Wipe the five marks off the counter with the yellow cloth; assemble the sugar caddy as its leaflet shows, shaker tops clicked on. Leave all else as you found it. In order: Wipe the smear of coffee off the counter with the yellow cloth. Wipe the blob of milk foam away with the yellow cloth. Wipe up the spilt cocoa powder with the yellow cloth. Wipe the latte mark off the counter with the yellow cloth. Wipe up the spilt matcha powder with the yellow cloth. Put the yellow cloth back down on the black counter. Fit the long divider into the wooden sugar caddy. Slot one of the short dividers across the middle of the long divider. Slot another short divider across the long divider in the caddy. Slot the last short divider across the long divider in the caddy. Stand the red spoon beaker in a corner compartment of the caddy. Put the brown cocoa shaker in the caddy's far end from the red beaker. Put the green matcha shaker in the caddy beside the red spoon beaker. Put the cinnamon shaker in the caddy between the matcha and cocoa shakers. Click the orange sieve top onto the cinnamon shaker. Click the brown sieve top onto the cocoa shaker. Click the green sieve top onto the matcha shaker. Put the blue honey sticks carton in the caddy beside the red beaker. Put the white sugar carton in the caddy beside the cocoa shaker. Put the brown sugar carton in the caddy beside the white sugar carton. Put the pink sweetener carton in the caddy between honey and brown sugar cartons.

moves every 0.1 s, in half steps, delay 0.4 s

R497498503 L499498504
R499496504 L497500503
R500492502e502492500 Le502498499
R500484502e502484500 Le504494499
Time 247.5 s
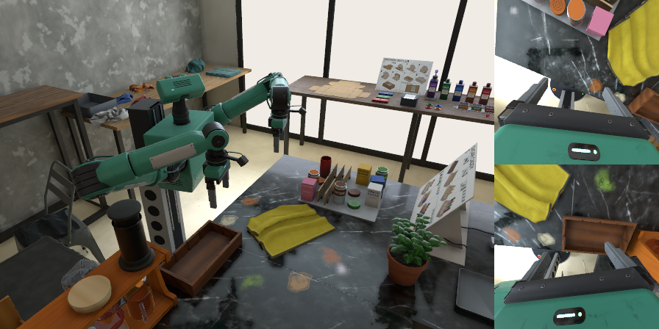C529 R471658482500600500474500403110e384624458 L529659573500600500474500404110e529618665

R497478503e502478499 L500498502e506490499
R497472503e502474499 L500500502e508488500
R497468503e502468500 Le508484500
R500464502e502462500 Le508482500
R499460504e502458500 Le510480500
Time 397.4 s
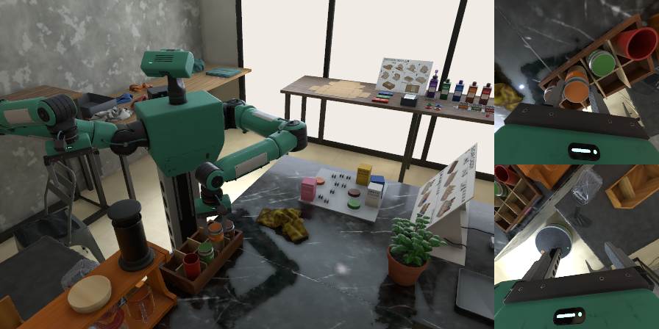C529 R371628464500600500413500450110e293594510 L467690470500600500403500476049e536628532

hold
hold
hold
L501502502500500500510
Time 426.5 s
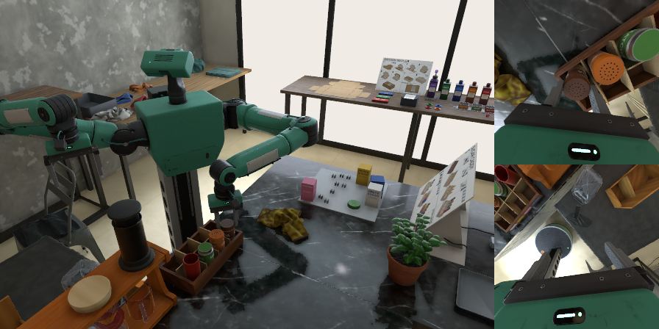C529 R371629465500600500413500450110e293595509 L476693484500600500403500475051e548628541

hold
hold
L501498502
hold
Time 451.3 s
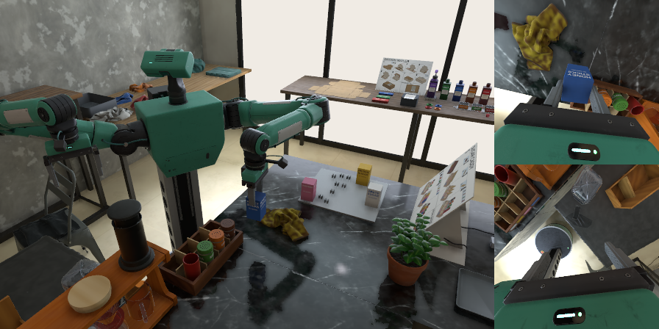C529 R371628465500600500413500450110e293595510 L499668485500600500457500410051e559614557

L403498452500504502500e413502435
L401496451498504501500
L403496452498506500500
L403496452498506500500
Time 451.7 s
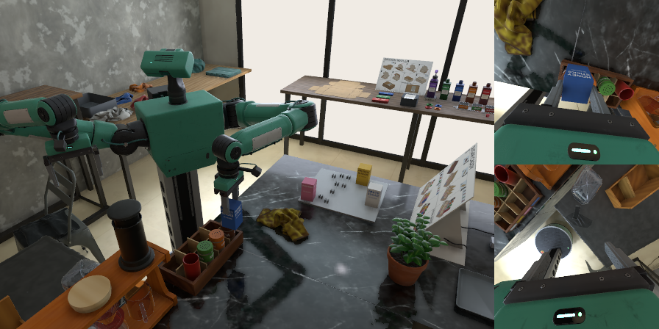C529 R371628464500600500413500450110e293595510 L479668474500600500454500411051e544613541

L401498451
L405500452500504502500
L423500463
L445500474498504500500
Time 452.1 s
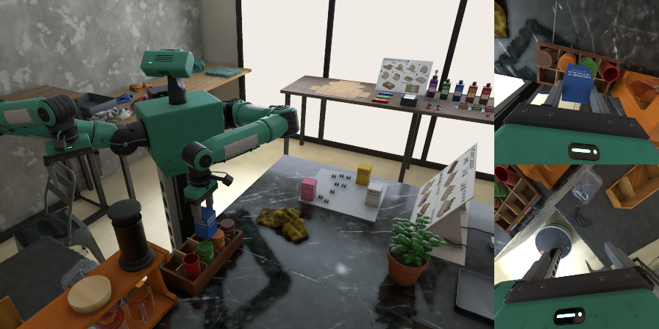C529 R371628464500600500413500450110e293595510 L458668463500600500451500413051e525613528

L474500488498502500500
L492498498
hold
hold
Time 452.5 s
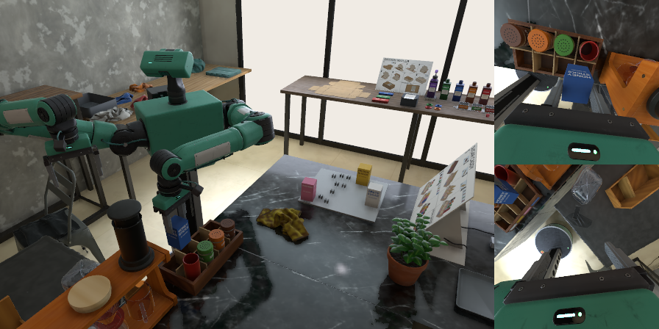C529 R371628464500600500413500450110e293594510 L439668453500600501449501414051e504615520

hold
hold
L503498503
hold
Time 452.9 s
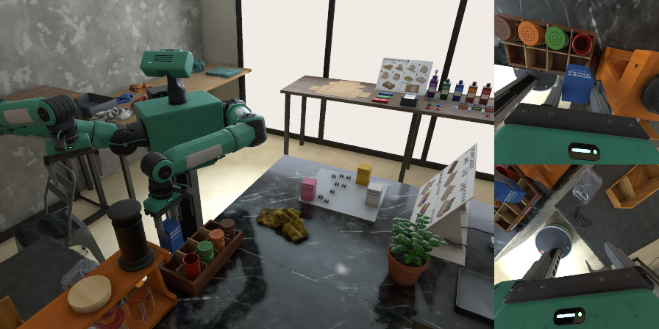C529 R371628465500600500413500450110e293594510 L435668451500600500448500415051e499615519

hold
L503496505
hold
hold
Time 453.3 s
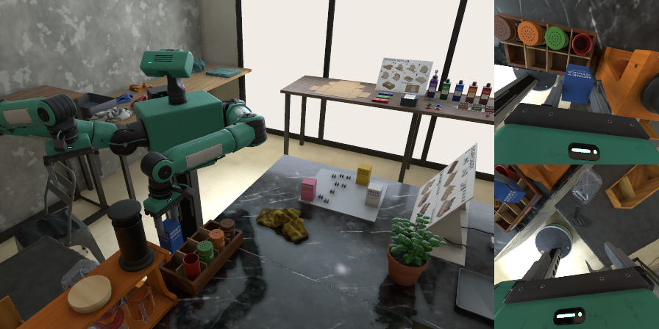C529 R371628465500600500413500450110e293594510 L435668451500600500448500415051e499615519

L500514500
L501534496
L503556497
L502566500
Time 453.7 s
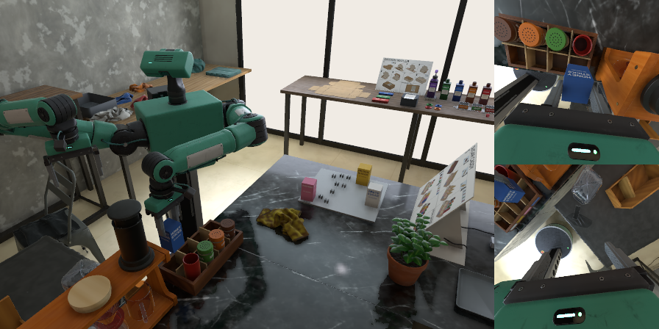C529 R371628465500600500413500450110e293594510 L436668451500600500448500415051e500615519

L501574504
L501574502
L501564502
L501550502
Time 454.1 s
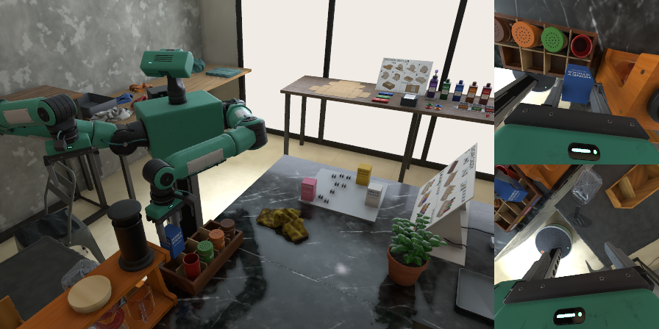C529 R371628465500600500413500450110e293594510 L436675450500600500448500415051e499619518

L501536504
L501526504
hold
L500502502
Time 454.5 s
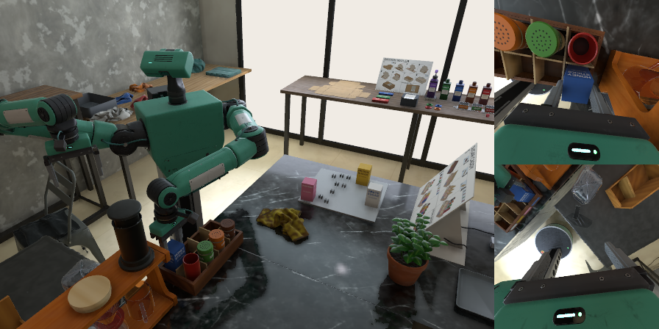C529 R371628465500600500413500450110e293594510 L436690450500600500448500415051e500627517

L500498502
hold
L501498502500498500507
hold
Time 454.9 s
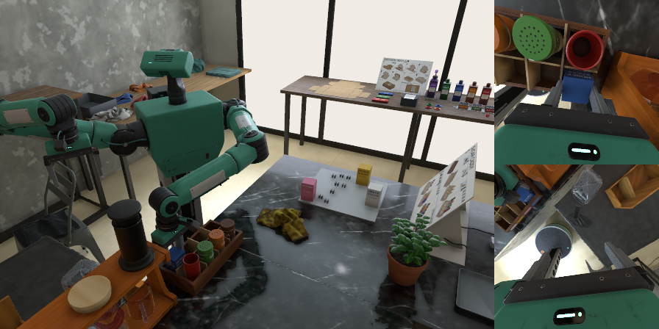C529 R371628465500600500413500450110e293594510 L436696450500600500448500415051e500630517

hold
hold
L501494504
L501470504
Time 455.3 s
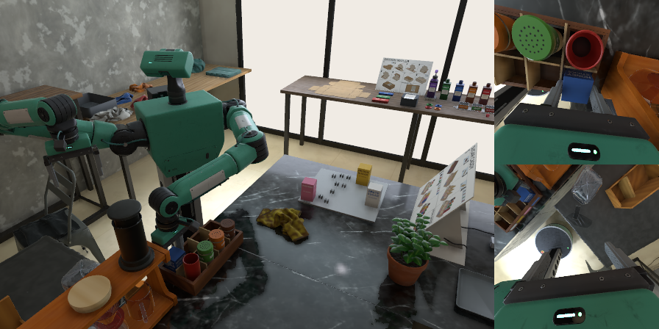C529 R371628465500600500413500450110e293594510 L436696450500600500449500414058e500630517

L507444506500500500508
L533432518
L564440534
L591462547
L603484552e600480539
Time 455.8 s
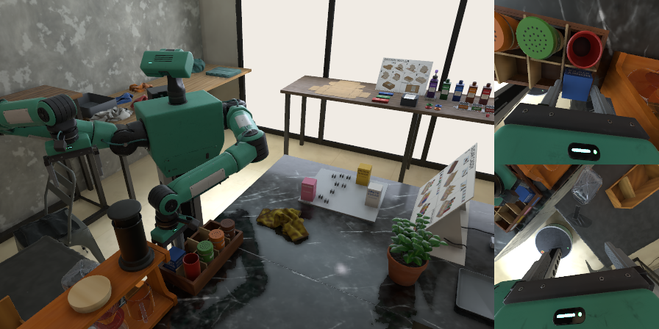C529 R371628464500600500413500450110e293594510 L436693450500600500449500414058e500629517

L607496553500500500500
L605500552
L605500552
L605500552
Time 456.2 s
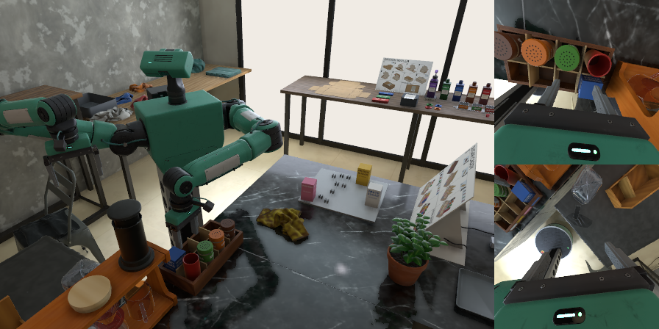C529 R371628465500600500413501450110e293594510 L449683457500600500449500414066e513622521

L607500553
L608502553
L607500553
L607500553500498500500e572502575
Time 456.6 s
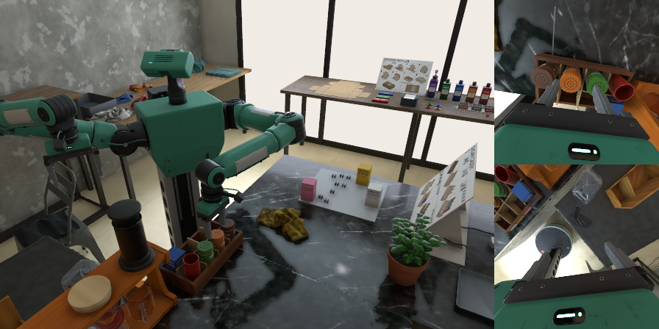C529 R371628465500600500413501450110e293595510 L471683467500600500448500414066e534620532

L605500552e567502578
L604500554e561504579
L604502554e555506579
L605502552e550506582
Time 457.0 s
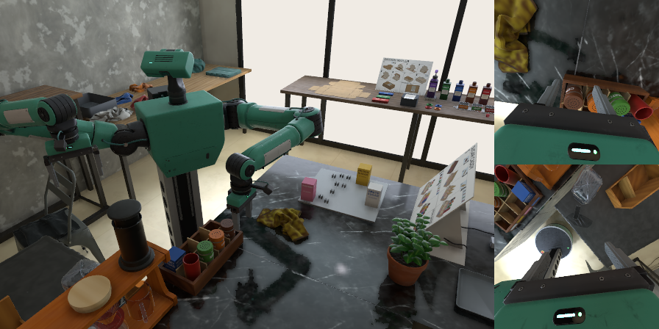C529 R371628465500600500413501450110e293595510 L493684478500600500449500414066e552621546

L605500550e546508583
L605500552e540508582
L607500553e535510583
L607502553e531510584
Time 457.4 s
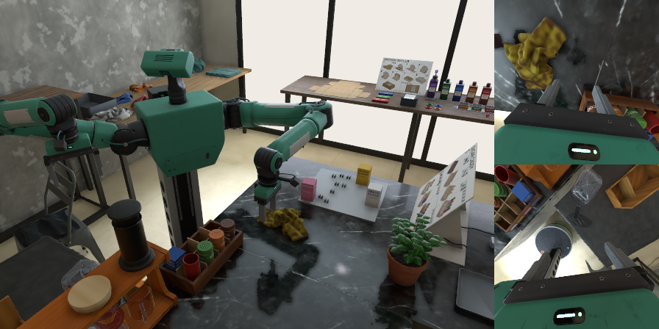C529 R371628465500600500413500450110e293595510 L515684489500600500449499414066e565621563

L607500553
L603500552
L605500552
L605500550500498500500
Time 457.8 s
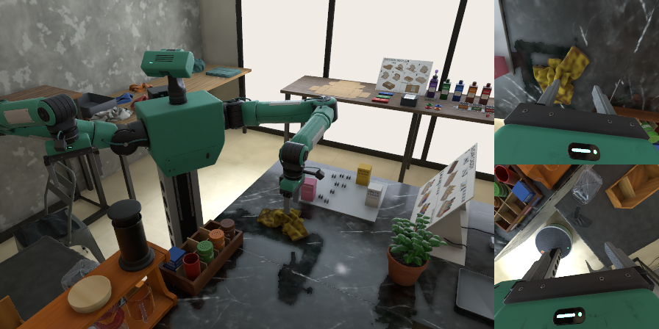C529 R371628465500600500413500450110e293595510 L537684499500600500449500414066e574623581

L605500552e509508564
L605500552e506504559
L605500552e504504552
L605500552
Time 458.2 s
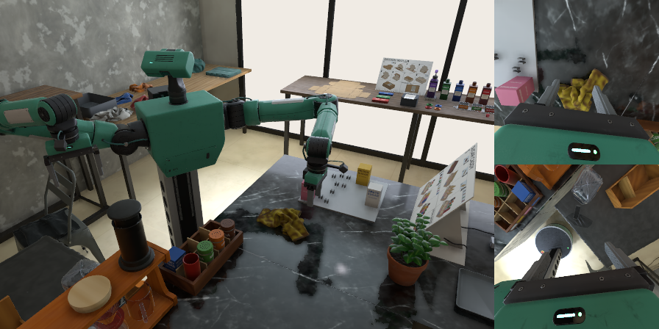C529 R371628465500600500413500450110e293595510 L559685510500600500449500414066e579626598

L603502550
L603500550
L603500550498500500500
L603500552
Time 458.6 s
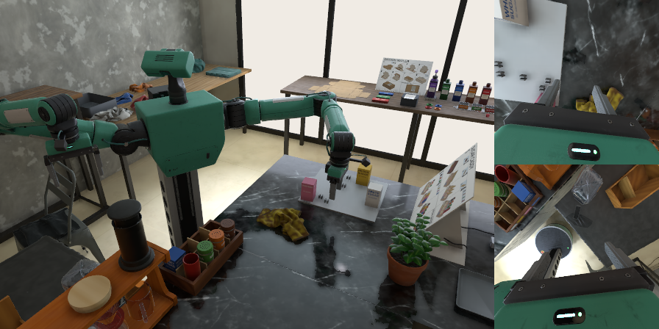C529 R371628465500600500413500450110e293595510 L581685520500600500450500413066e581627612

L603502552
L597500548e501500506
L583498541e500496500
L562498532e501498494
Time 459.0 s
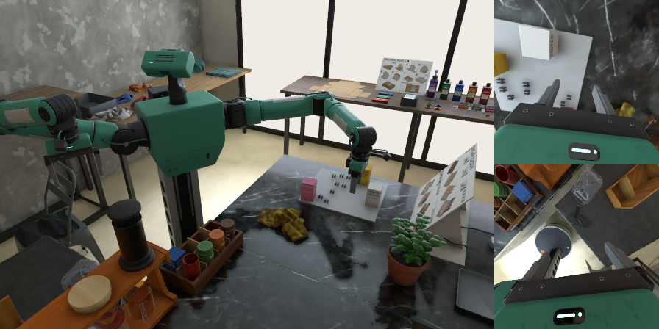C529 R371628465500600500413500450110e293595510 L602686530499600500450499414066e581629620

L533498516e499498498
Le499496496
L498498501
hold
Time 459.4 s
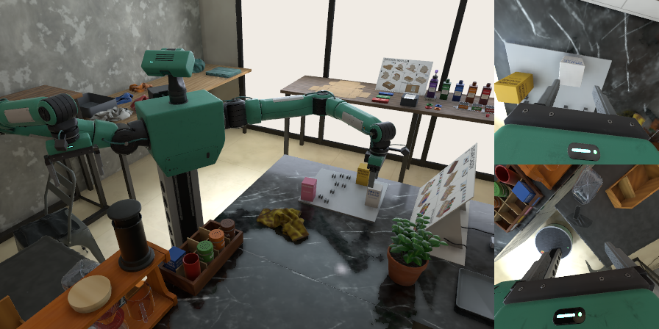C529 R371628465500600500413500450110e293595510 L621686540499600500450499414066e581630623

L498498501500498500500
hold
L498510500
L496532499
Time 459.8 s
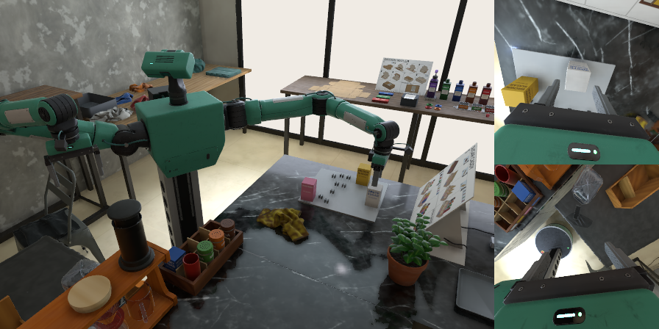C529 R371628465500600500413500450110e293595510 L624686541500600500450500414066e580630623

L498546500
L498546500
L498532501
L498514501
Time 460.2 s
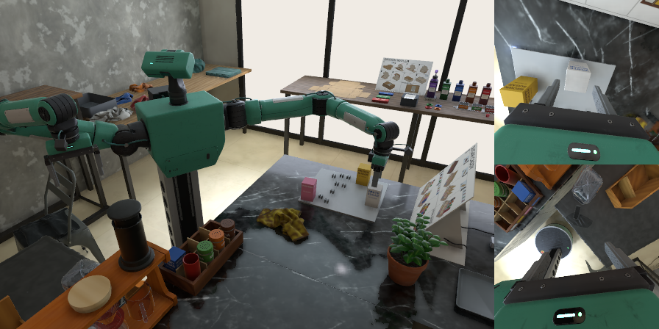C529 R371628465500600500413500450110e293595510 L624688541500600500450500413066e580630623

hold
hold
L498496501500498500483
hold
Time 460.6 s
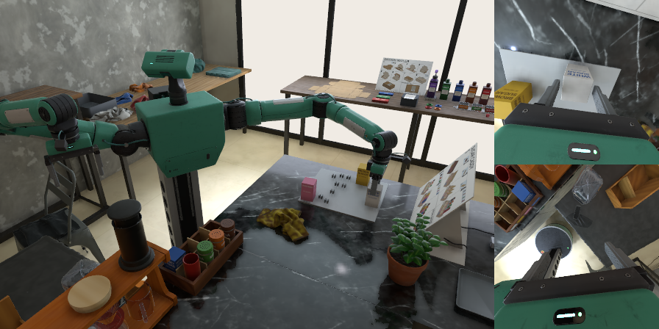C529 R371628465500600500413500450110e293595510 L624697541500600500450500413066e581633623

hold
L500498502
hold
hold
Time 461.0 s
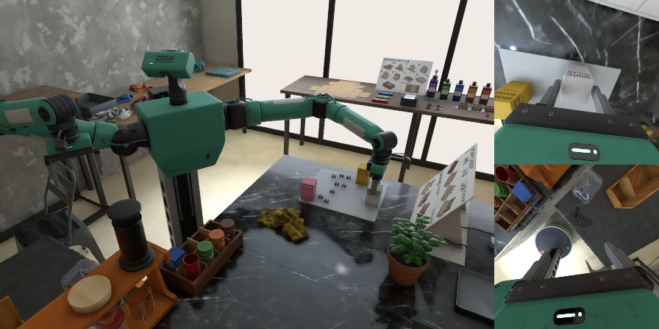C529 R371628465500600500413500450110e293595510 L624696541500600500451500413052e581633623

hold
hold
L498498501
L496498501
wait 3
L492472500
L483448496
L450442486
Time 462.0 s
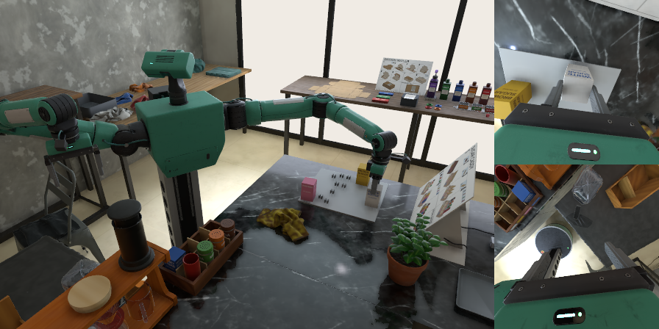C529 R371628465500600500413500450110e293595510 L624696541500600500451500413051e581633623

L417454478500502498500
L398470473
L392478471
L390484471e500488490
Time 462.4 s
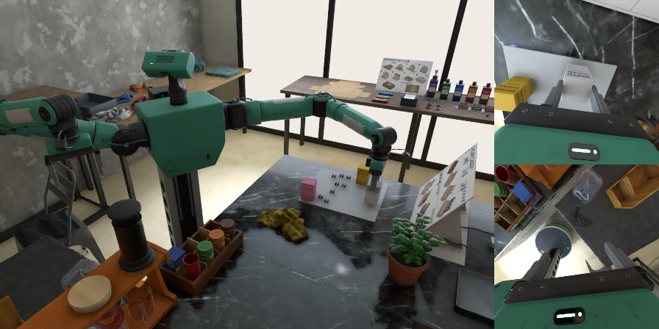C529 R372628465500600500413500450110e293595510 L622690540500600500451500413051e581632623

L390484471e501484480
L390484469
L390484469
L392484470
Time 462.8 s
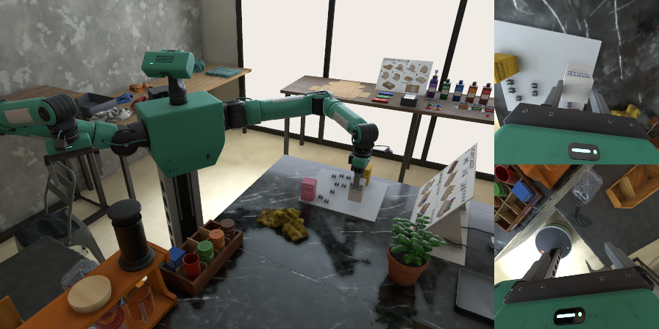C529 R371628465500600500413500450110e293595510 L601685534501600500451500413051e580630625

L392486471501502502500
L392484471e499484452
L390484471e497478446
L392484471
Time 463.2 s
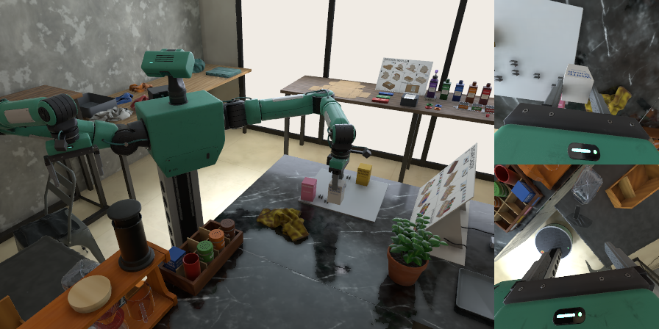C529 R371628465500600500413500450110e293595510 L578682527501600500451500413051e580628621

L390484471
L392484470
L392484470500502500500
L392484471e481478419
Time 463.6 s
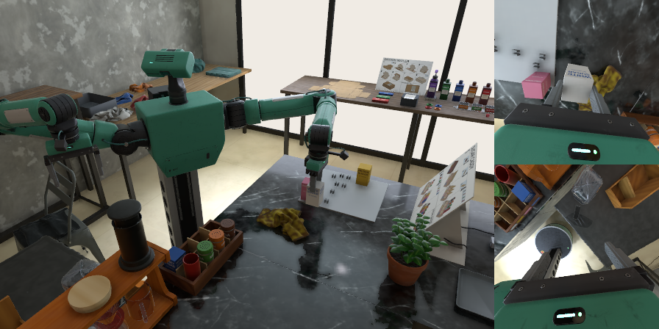C529 R371628465500600500413500450110e293595510 L556679520500600500450500413051e580625612

L394484472e476472420
L394484472
L392484471
L392486471
